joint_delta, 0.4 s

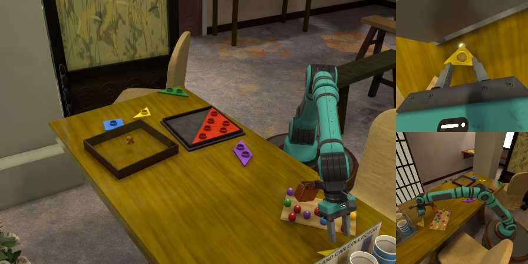R joints -43 35 65 13 65 140, 756 703 84, 6 33 -94, 98 -19 0, 45. Base. Camera 1700 1205 1041, -53 -68 -51, -79 61 0

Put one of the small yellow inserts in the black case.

R500502521502477495500 B500500500
